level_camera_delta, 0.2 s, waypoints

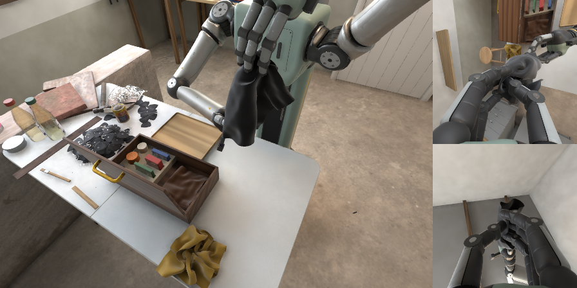R 16 385 410, 0 -60 -80, 92 31 -23, 0, tips 0 -6 145, 23 0 145, 0 11 148, -23 0 145. L 57 212 387, -43 83 -35, 46 53 71, 0, tips 0 5 145, 23 2 145, 0 -11 148, -23 4 144. Base. Camera 729, -3 74 67, 100 4 0

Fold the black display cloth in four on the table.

R500499504510496501501t500510495i500500500m500490496r500501500 L502504490501501500500t500489495i500501499m500511496r500501500
